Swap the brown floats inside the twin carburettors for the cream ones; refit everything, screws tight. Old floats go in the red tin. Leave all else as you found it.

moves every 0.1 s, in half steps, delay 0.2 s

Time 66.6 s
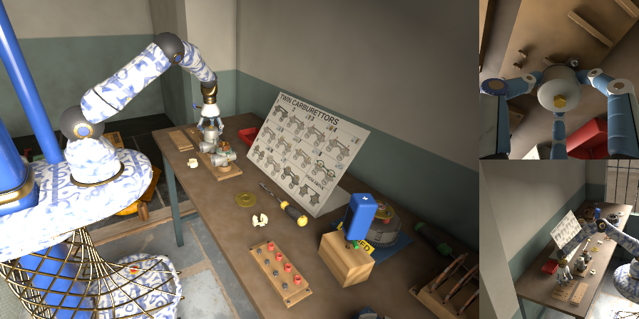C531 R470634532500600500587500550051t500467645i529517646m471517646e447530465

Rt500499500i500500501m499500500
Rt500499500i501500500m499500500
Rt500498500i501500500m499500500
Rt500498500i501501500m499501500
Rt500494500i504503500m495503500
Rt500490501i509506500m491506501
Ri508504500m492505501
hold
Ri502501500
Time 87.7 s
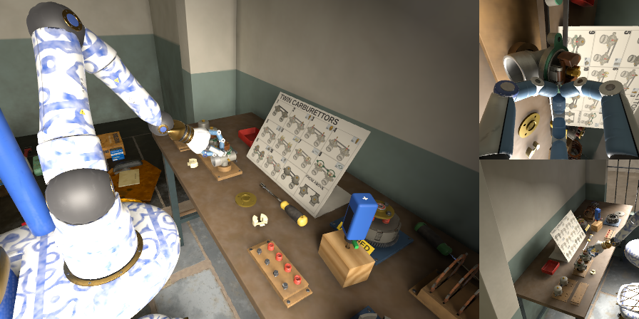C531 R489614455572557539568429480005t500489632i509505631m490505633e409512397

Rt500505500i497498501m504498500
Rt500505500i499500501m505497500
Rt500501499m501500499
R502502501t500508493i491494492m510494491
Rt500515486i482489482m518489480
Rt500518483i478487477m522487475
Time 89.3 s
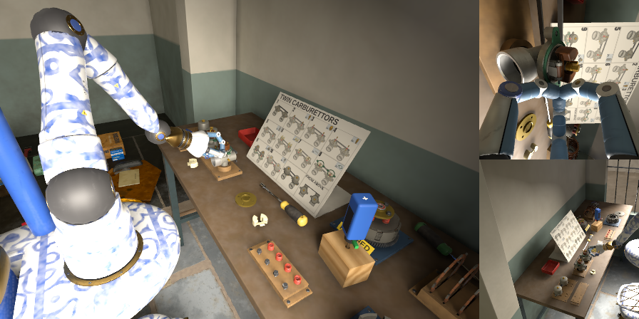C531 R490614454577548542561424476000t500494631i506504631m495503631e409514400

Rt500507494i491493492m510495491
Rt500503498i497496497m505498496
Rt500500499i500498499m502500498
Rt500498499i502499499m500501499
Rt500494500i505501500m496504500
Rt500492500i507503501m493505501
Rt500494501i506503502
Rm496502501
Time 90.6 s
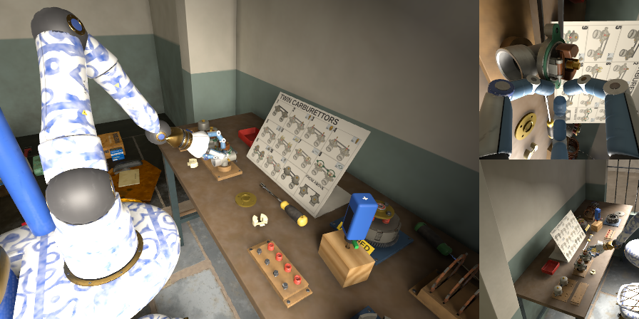C531 R490614453576550541562425476015t500484633i513507632m487509633e409513399

hold
R500498500
hold
hold
hold
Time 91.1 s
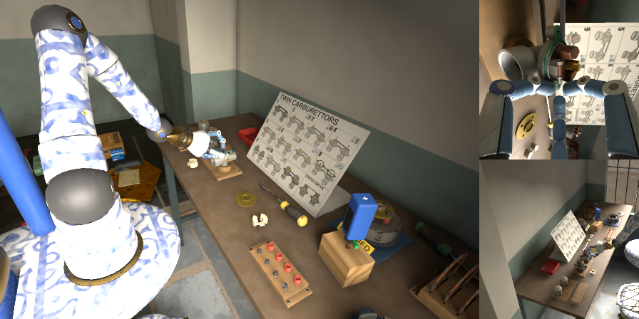C531 R490614454575551541563426478013t500485632i512507632m487508632e410513399

R495494495497502505500
R490490493494500510500t500504497i494497496m506496496e492486477
R487490497494500510500t500510493i487492490m513492490e490488480
R489494505t500501501i499499501m501499501e493494490
R491496511499500502500t500500501i499500501m501500501e491500498
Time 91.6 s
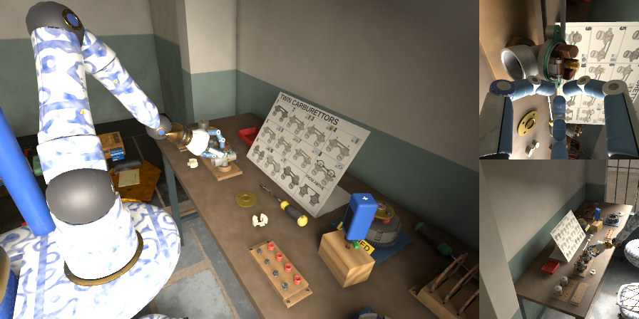C531 R489613453573556540566428479007t500488631i509506630m490506631e408511395

R493498510t500498502i502501502m499501502e488504501
R496500507i500500501
Rt500500502i502501502m498501502
hold
Rt500500501
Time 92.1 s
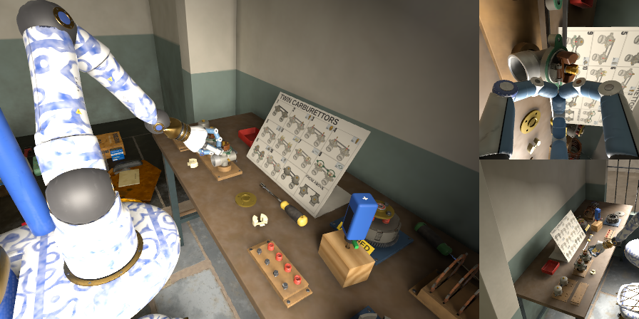C531 R487612455572558539568429480003t500489631i508504631m492505631e406511395

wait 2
R504502501
R509506504
R512508507
R512508505
hold
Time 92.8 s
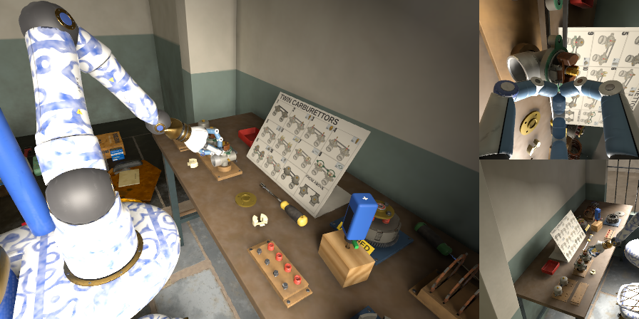C531 R488613456572558539568429480006t500489633i509505632m490505632e407512397

hold
Rt500502500i498499500m502499500
Rt500504500i496498500m504498500
Rt500504501i500501501
R502502501t500499500m504497500
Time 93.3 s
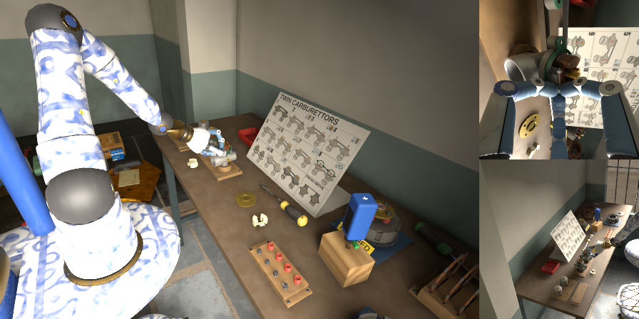C531 R489614456572557539568429480004t500490632i509505632m491505633e408512397

Rt500504497i494497496m505497496
Rt500511491i484490486m514492486
Rt500518484i476486476m521488475
Rt500520483i475485473m522487474
Ri474484473
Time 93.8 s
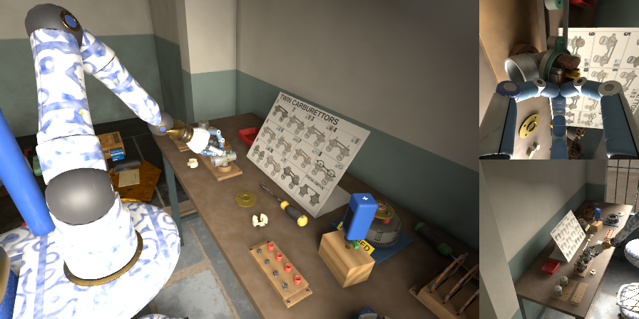C531 R489614456572557539568429480000t500492632i509505632m496503631e408513398

R504500499503500495500
R503500497506500490500
R505500496507502488500
R505500495507502488500
R506500492
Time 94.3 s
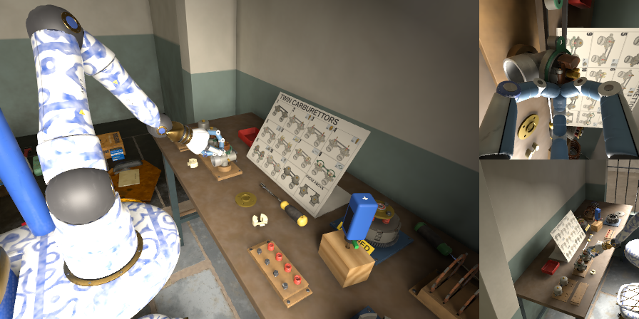C531 R489614456574553541564426478000t500492632i508506632m496503631e407514399

R508500492501500498500
R506500492t500518485i479484476m520488477
R506498492t500519484i477484474m523487474
Rt500519484
R501500498i477484473
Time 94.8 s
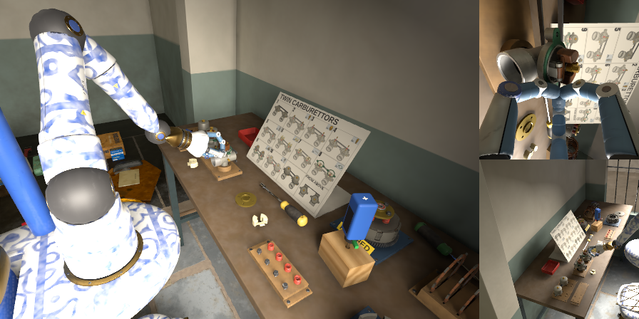C531 R490614454577548542561424476000t500493631i505506632m496502631e408515400

Rm523487473
Rt500519483i477484473
hold
Rt500517485i479485476m521488476
Rt500508493i489491488m511495488
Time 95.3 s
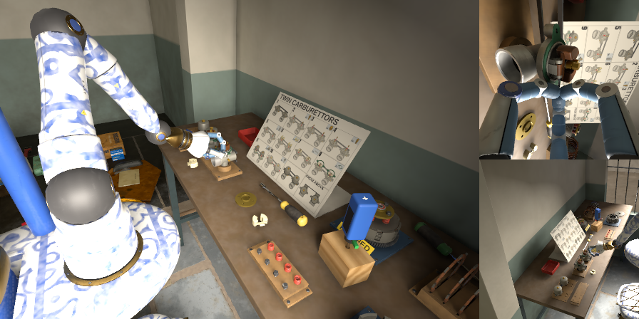C531 R490614453577548542561424476000t500493631i505506632m495502632e408514400

Rt500496499i503499498m497503498
Rt500491501i509502501m491507501
hold
hold
R500500500499500502500m498501501
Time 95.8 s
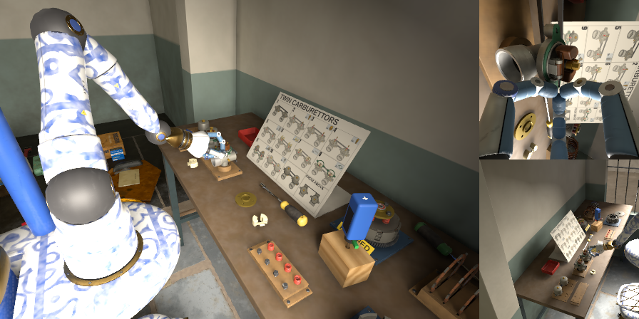C531 R490614453577548542561424476011t500486632i511506632m489507632e408514400

R499500502497500505500
R499498502497500505500
Rt500501500i500499500
Ri500499500
R501500502i499499500m501499500
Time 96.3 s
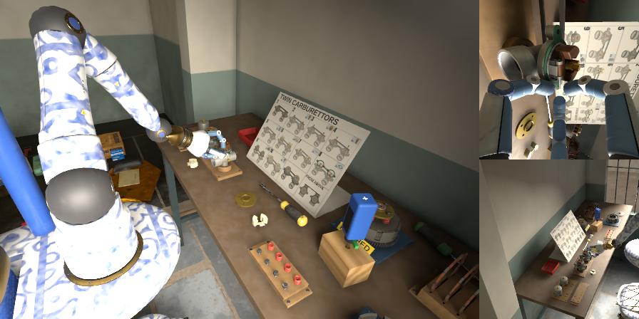C531 R490614454576551541563426477015t500484632i513508632m487508633e408513399

hold
hold
hold
hold
R501500502t500500501
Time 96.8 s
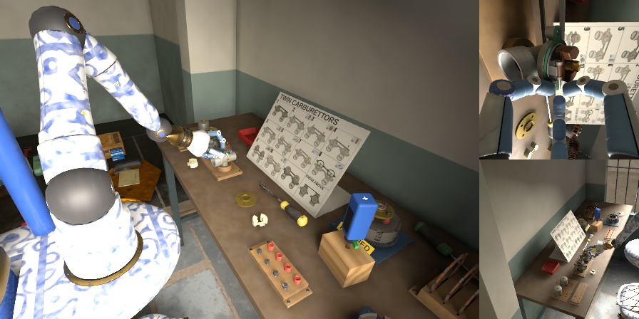C531 R490614454575551541563426477012t500486632i512507632m488507632e408514399

R499502504
Rt500500501i501500500
hold
Ri502499501
Ri503499501
Rt500502501i500498501m502499500
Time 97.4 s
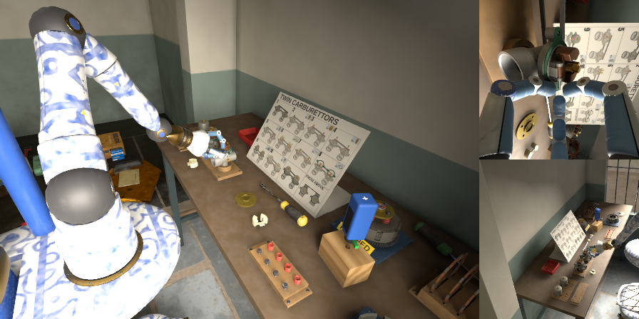C531 R490614454576551541563426477011t500487632i511508632m488507632e408514399

Rt500504501i497497501m504497500
Rt500504500
Rt500505500i496496500m504497500
Rt500505500i496497500m504498500
Rt500505500i496497500m505498500
R502500499t500503497i496497496m505497496
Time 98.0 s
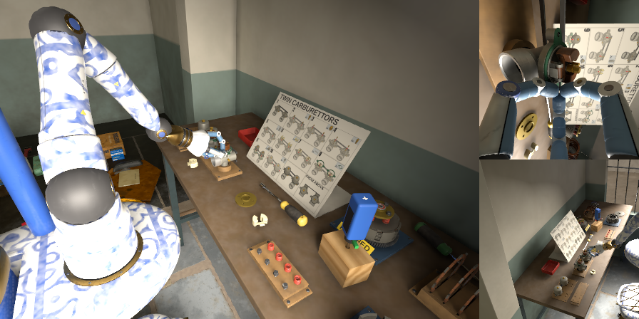C531 R490614454575551541563426477001t500492633i507505633m492504633e408514399

R505500495
R506500490t500505496i494495495m506496495
R507498488
R506498486t500505498i494496497
R504498484
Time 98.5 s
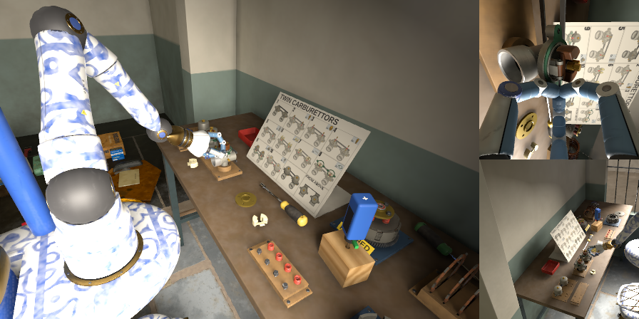C531 R491614453575551541563426477000t500493633i506504633m493504633e409513399

R500496485t500505497
R494492485
R490492486
R492494492
hold
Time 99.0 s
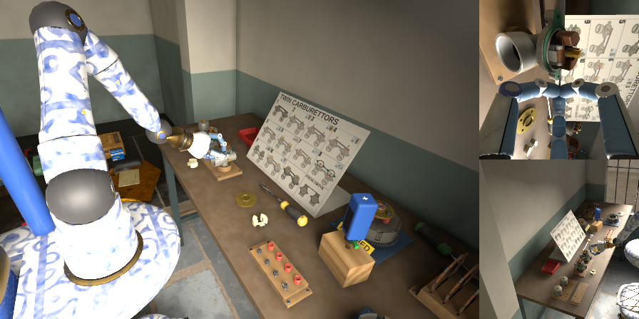C531 R490613449575551541563426478000t500493633i505505633m493504634e410511396

hold
R487486499504496507500
R472472504511490516500
R457462510518484526500
R446458521522480533500i495495496
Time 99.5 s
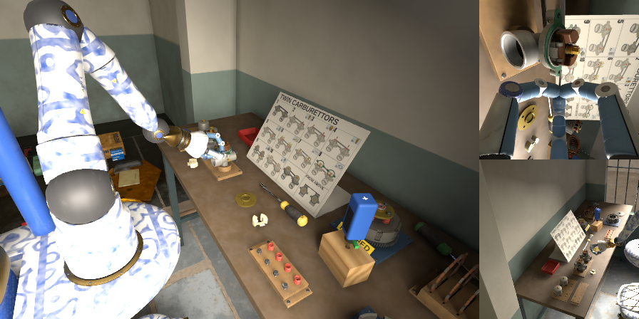C531 R488611449573553544566429477000t500493633i505505633m493504634e413506390

R445460542527476538500
R448468558530474539500
R455478562532474539500
R459488553527476538500
R472504525503482534500
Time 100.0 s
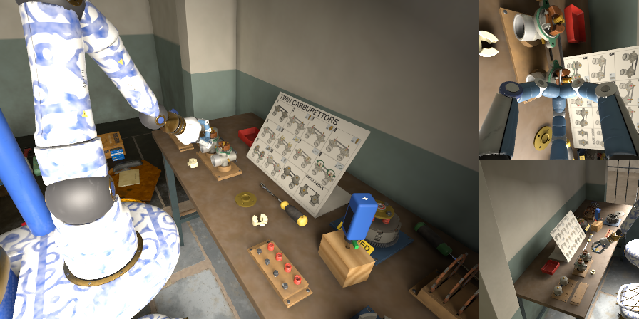C531 R473602460543559569589459480000t500493633i505505633m493504634e428497375

R486516494476490527500
R499520475469496517500
R507518471474500509500
R507520473477500508500
R507522471477500506500
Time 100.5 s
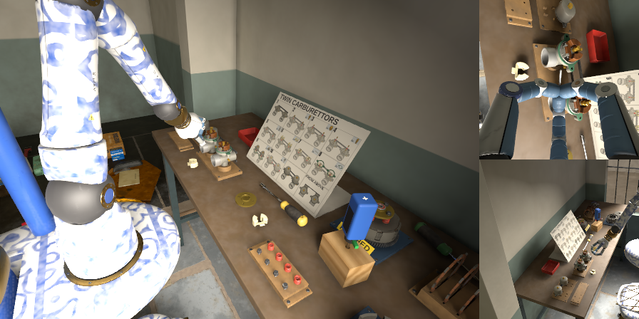C531 R467605461520572567598481490000t500493633i505505633m493504634e435496371

R508522471475500507500
R508522469473500508500i495495495
R509522464473500508500
R507524465472500510500
R507532459466500512500
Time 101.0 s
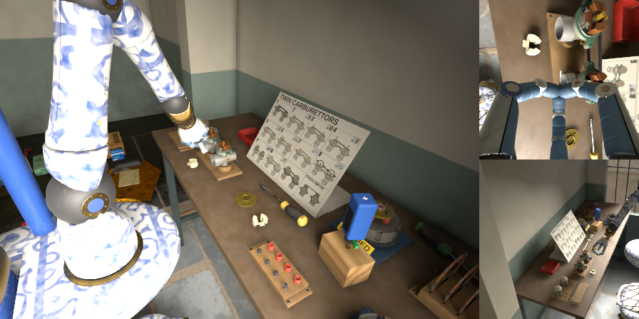C531 R470611453515586548599486494000t500493633i505505633m493504633e447497368

R512540447456500514500e561522512
R514544440450500516500
R514548446452500515500
R510550462462500513500i495494495
R506554476481500505500
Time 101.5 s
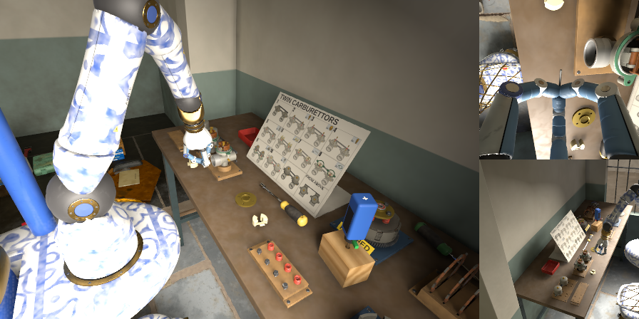C531 R472621438504599513600496497000t500493633i505505633m493504633e462504373

R503558487
R500556494
R499550498
R500536500
R500524500
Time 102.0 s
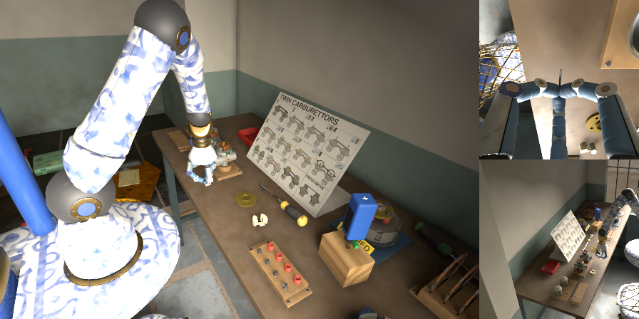C531 R473637433500600500600500497000t500493633i505505633m493504633e469511382

R500518500
R500512500
hold
R500504500
hold
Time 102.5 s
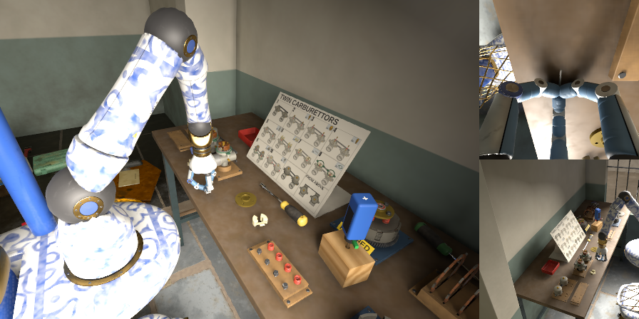C531 R473642433500600500600500498000t500493633i505505633m493504633e470513384

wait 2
Re479496514
Re461492523
Re458492526
R498504501e458494526
Rt500503498i497496497m504498497e463498523
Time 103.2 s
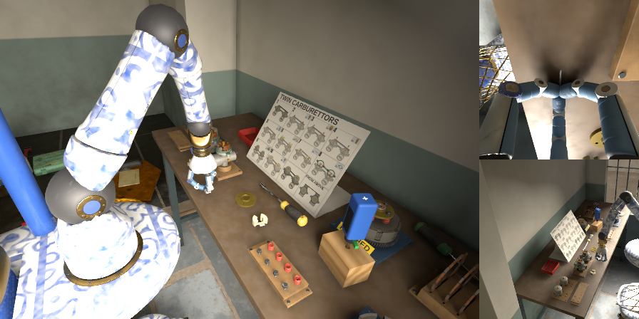C531 R473642433500600500600500497000t500493633i505505633m493504633e463511388

Rt500501500i499499500m501499500
R501502502t500499500i501500500m499500500
Rt500498500i501501500m499501500
R498498501502500501500t500497500i502501500m498501500
R498486499508500498500t500497500i503502500m497502500
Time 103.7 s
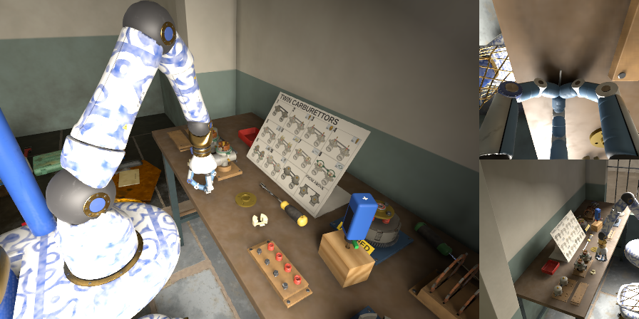C531 R473642433501600500600499498000t500492633i506505633m492504633e458511390

R500472500513500496500t500493500i506503500m494504500
R499456502519500495500t500489500i511505500m490506500
R497444511527500492500t500485501i514507500m488507500
R490440530535500490500
R487438549540500489500t500494500i506503500m495503500
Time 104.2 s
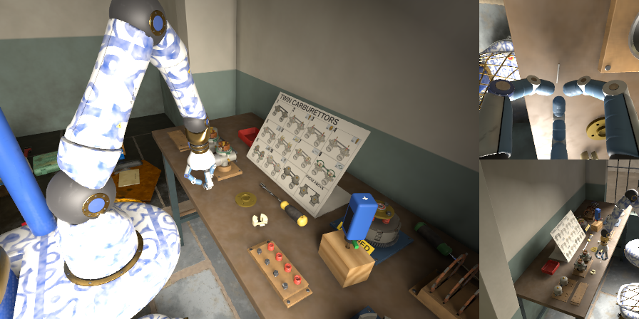C531 R473633434505599515600496497024t500480633i516510633m482510633e454504381

R485436564544500486500
R484434571546500485500t500500499
R483434573546498487500
R483434573546498487500
R483436573548500487500
